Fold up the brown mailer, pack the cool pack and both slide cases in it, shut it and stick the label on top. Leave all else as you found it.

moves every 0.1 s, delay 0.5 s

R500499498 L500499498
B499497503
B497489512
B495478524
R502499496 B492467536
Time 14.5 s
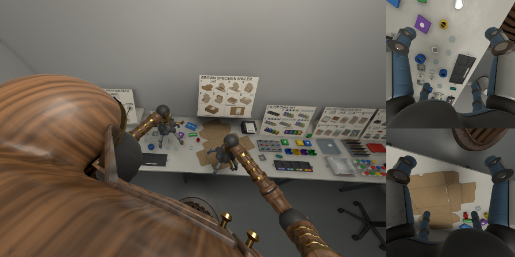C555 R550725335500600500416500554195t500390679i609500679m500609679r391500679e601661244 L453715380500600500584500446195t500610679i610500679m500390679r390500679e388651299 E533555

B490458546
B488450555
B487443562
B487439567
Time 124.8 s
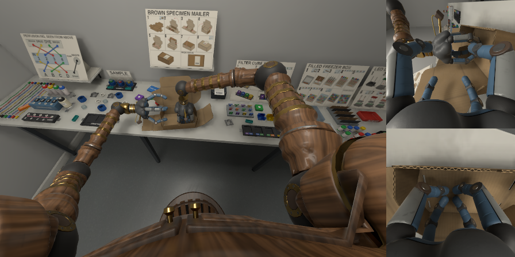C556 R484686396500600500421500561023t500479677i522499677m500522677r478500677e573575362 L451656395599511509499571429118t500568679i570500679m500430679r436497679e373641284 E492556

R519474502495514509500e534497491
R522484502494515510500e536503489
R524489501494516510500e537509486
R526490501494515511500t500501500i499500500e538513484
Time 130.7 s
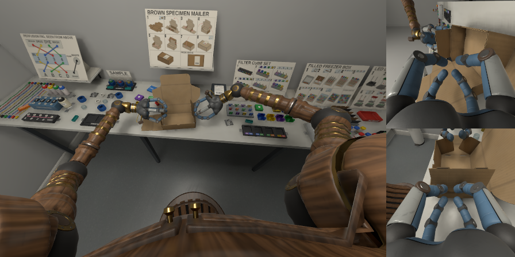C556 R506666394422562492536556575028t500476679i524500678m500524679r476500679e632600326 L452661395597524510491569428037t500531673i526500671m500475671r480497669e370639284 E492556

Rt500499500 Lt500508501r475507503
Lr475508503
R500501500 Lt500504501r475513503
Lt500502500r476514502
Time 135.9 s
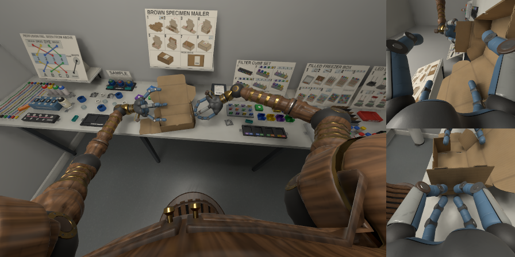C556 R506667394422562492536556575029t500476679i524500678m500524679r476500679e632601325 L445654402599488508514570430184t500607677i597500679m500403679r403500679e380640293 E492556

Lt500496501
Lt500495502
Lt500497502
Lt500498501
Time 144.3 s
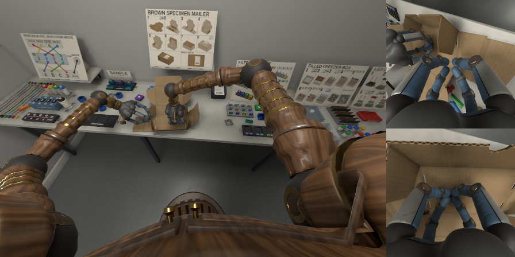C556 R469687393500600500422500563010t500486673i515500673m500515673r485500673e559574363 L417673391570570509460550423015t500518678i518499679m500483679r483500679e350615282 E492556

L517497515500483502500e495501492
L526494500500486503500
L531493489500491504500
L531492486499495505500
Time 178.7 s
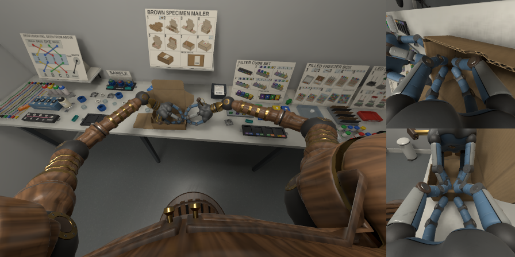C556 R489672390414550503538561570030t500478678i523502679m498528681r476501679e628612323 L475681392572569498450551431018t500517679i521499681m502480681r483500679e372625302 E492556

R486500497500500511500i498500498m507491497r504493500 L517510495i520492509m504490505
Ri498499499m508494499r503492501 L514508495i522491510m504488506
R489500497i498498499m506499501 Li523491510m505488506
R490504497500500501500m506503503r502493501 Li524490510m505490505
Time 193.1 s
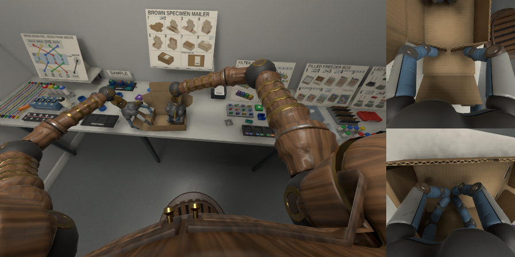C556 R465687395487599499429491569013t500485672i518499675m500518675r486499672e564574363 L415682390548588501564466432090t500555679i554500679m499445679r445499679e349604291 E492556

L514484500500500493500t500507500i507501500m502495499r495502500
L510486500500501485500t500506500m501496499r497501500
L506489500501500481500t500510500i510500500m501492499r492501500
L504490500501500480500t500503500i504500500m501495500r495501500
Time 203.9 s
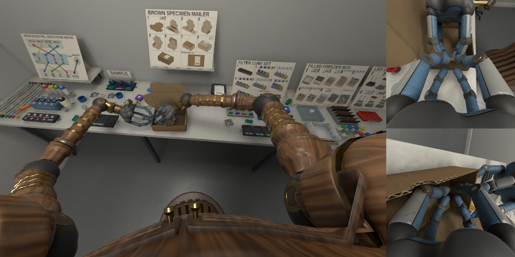C556 R438683390428569496448449569022t500482679i526502682m501524681r482500679e581606353 L423673388585553506541441431032t500527680i520504677m500475679r476500679e355624280 E492556

R538471496506484495500t500498500i499499498r497500500e523483495 L491486496508515508500t500516506i493512495m500493500r494500500
R538474495507483496500t500498500i501499500m498499499e523487493 L489489496508515507500t500509504i496507497m500497500r498500500
R539477494508482497500t500497500i503500500m500501499r497500500e523488492 L488490496508516507500t500510502i504505499m500493500r493500500
R539479492507482497500e523489491 L488491495508516507500t500503501i501502500m500498500r498500500
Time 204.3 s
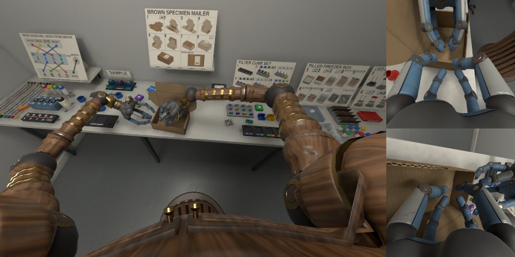C556 R451673389434575499445453569031t500479679i526502681m504530682r480500679e590594353 L424668386581558496536445424027t500518673i544484684m500472679r471500679e354618284 E492556

R540482491507482497500t500497500i503500500m500503500r497500500e521490491 L487492494509515507500t500507500i506501500m500494500r493500500
R541484490507483497500e523490489 L486493493509515507500t500502500i502500500m500498500r498500500
R543485489507483497500t500497500i503500500m500503500r497499500e523489488 L485494493508515508500t500506500i507500500m500493500r493500500
R543486488507483496500 L486495493508516508500t500501500i502500500m500498500r498500500
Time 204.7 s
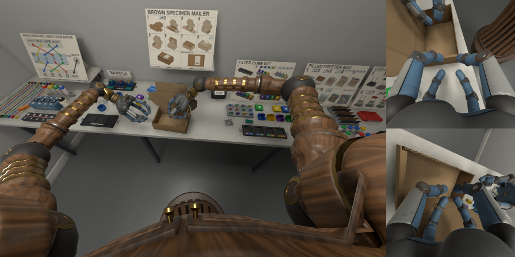C556 R467662387440580493429451550028t500476679i523500679m500524679r477500679e601584352 L419663385573567487522459411047t500533679i534499679m500466679r466500679e352609290 E492556

R544487486507483496500t500497500i503500500m500503500r497500500 L486497492508516507500t500506500i507500500m500493500r493500500
R544487485507483497500e525491483 L486497492508515507500t500502500i502500500m500498500r499500500
R545487483507484497500t500497500i503500500m500503500r496500500e526488481 L485497490508515507500t500507500i507500500m500494500r494500500
R546487480507484496500r497500500e525488480 L484497488507516507500t500502500i502500500m500498500r498500500
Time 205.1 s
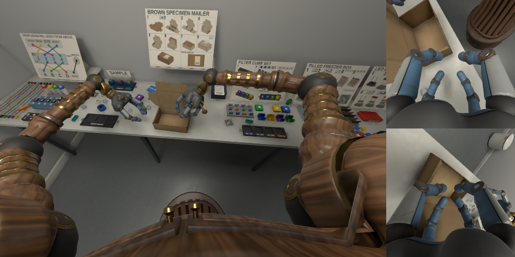C556 R484654384446583488417450525034t500473679i526500679m500527679r474500679e613578347 L412660382561577481504473404058t500539679i539500679m500461679r461500679e350602293 E492556

R546488478507483496500t500497500i504500500m500503500r497500500e527487477 L483497488507516507500t500506500i506500500m500493500r493500500
R546489477507483497500r498500500e525487476 L483497487508515507500t500501500i501500500m500498500r498500500
R547490476507483497500t500497500i503500500m500503500r497500500e527487472 L482498486508515508500t500506500i506500500m500493500r493500500
R548490474507484496500i502500500e526488470 L482498485508515508500t500501500i502500500m500499500r498500500
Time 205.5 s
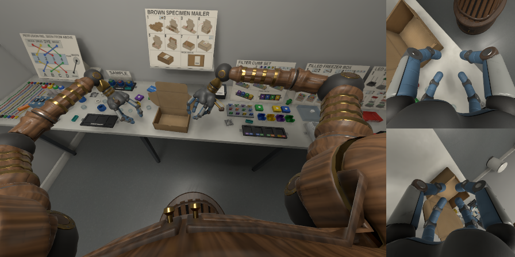C556 R503649378453587485412452498040t500470679i529500679m500530679r471500679e625573339 L405660379547585478483484403068t500544679i544500679m500456679r456500679e348597293 E492556

R548491473506484496500t500497500i503500500m500503500r497500500e527490467 L481497484508515507500t500506500i507500500m500494500r494500500
R548492471506484497500m500503500e525490464 L481497483508516507500t500501500i502500500m500499500r499500500
R548493471506484497500t500497500i503500500m500503500r497500500e525488460 L480498482508516507500t500507500i506500500m500494500r494500500e489491483
R548494470506484496500m500503500e524490458 L479499481507515507500t500501500i501500500m500499500r499500500e488491479
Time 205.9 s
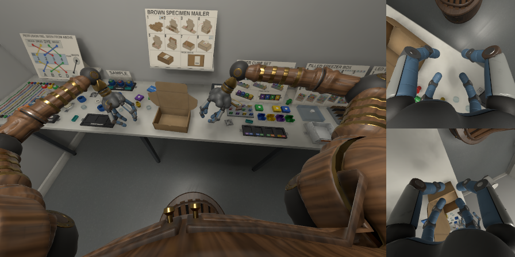C556 R523645369461591485414458471046t500467679i533500679m500533679r467500679e638567328 L397659374533592479462493408078t500549679i549500679m500451679r451500679e344592289 E492556

R547494470506485496500t500498500i503500500m500503500r497500500e522490455 L477497481507515507500t500506500i506500500m500493500r494500500e489491477
R546497468506486497500t500498500r497500500e521492451 L478500479508515507500t500501500i502500500m500498500r498500500e489494474
R546497468506486497500i502500500m500502500e519493448 L478499479508515507500t500506500i507500500m500493500r493500500e488492470
R544498469506486497500e514494450 L478499479507515506500t500506500i507500500m500494500r493500500
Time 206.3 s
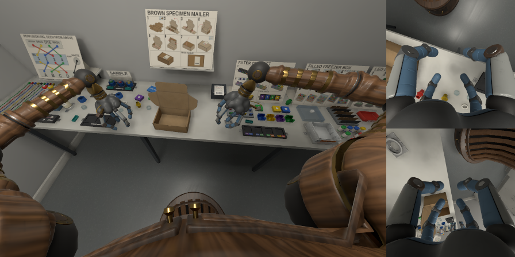C556 R543641358468594487422466448053t500464679i536500679m500536679r464500679e650562312 L388658368518597485441499419087t500554679i554500679m500446679r446500679e338587282 E492556

R528499480503491498500 L485499486505510504500
R510500493
hold
hold
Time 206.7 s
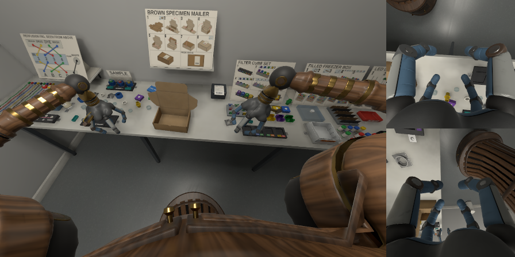C556 R564640346475596490434475429058t500461679i539500679m500539679r461500679e661558291 L378658360505600494424500435097t500558679i558500679m500442679r442500679e333584270 E492556

R500499499
hold
hold
R501498496 L500498496
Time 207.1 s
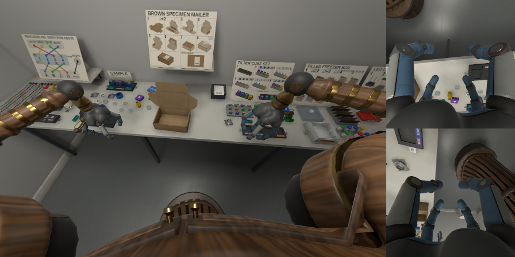C556 R574640340477597492442480421060t500460679i539500679m500540679r460500679e666557276 L372658357500600500417500444108t500564679i565500679m500436679r436500679e329582262 E492556

R501498497
L500499498
hold
hold
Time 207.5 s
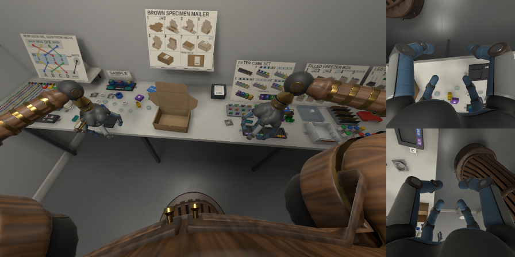C556 R574640339478597491442480421060t500460679i539500679m500540679r460500679e666556276 L372658356500600500417500444108t500564679i565500679m500436679r435500679e330582261 E492556

hold
B502502498
B508508491
B516518481
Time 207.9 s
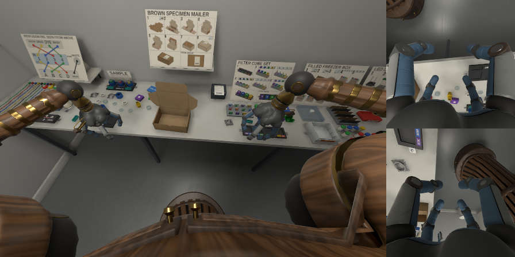C556 R574639339478597491442480421060t500460679i539500679m500540679r460500679e666556275 L372658355500600500417500444108t500564679i565500679m500436679r435500679e329582260 E492556

B525527472
B533535464
B539541458
B543544453
B543544452
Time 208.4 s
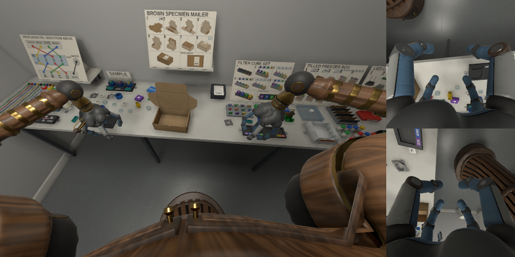C556 R574639339478597491442480421060t500460679i539500679m500540679r460500679e665556276 L372657356500600500417500444108t500564679i565500679m500436679r435500679e329582261 E492556

B542543454
R502499498501500500500 B538539458
L501498498 B533533463
R502500498 B525526471
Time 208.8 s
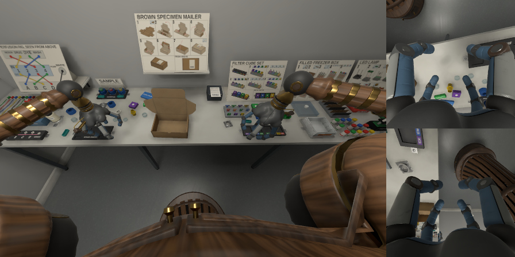C556 R573639339478597491442480421060t500460679i539500679m500540679r460500679e665556276 L372658356500600500417500444108t500564679i565500679m500436679r435500679e329582261 E492556

B517518480
R503500497 B507509491
hold
hold
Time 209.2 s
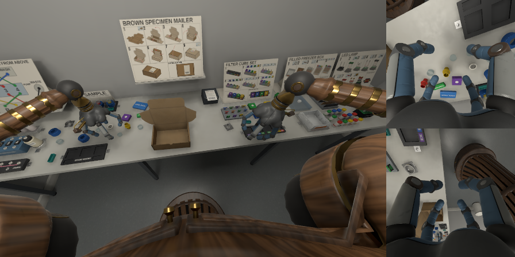C556 R574639339478597492442480421060t500460679i539500679m500540679r460500679e667556275 L373658355500600500417500444108t500564679i565500679m500436679r435500679e330582260 E492556

hold
hold
hold
hold
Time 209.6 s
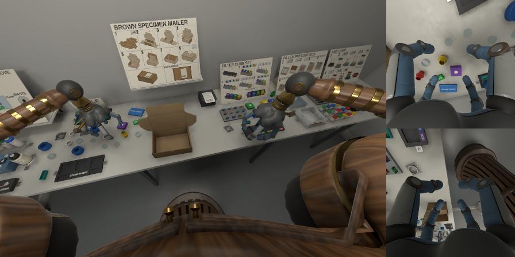C556 R575639338478597492442480421060t500460679i539500679m500540679r460500679e667556273 L373658355500600499417500444108t500564679i565500679m500436679r435500679e331582259 E492556

hold
hold
hold
L502500521t500501500m500498500r499500500
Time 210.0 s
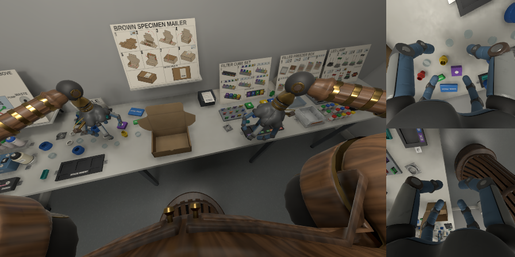C556 R574639339478597492442480421060t500460679i539500679m500540679r460500679e665556275 L372658356500600500417500444108t500564679i565500679m500436679r435500679e329582261 E492556

L504502543t500502500i502500500m500497500r498500500
L507505552t500504500i504500500m500496500r496500500e517500550
L509506551t500502500i502500500m500498500r498500500e519499548
L510506549501499501500t500504500i503500500m500497500r497500500
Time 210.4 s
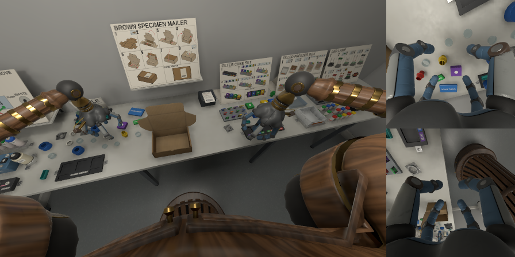C556 R574639339478597492442480421060t500460679i539500679m500540679r460500679e666556275 L372658355500600500417500444108t500564679i565500679m500436679r435500679e330582260 E492556

L511507546
L513509545t500503500i504500500m500496500r496500500
L514511545e529504543
L514512545t500503500i503500500m500497500r497500500e531503542
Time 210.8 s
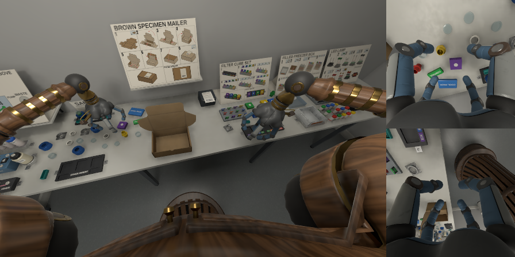C556 R574639339478597492442480421060t500460679i539500679m500540679r460500679e666556275 L373659370500600499417500444113t500566679i566500679m500434679r434500679e334583274 E492556

L515513544502499500500i503500500m500497500r497500500e533505540
L518516542502499499500e535508537
L518518538502500499500e537510536
L512512523e525507523
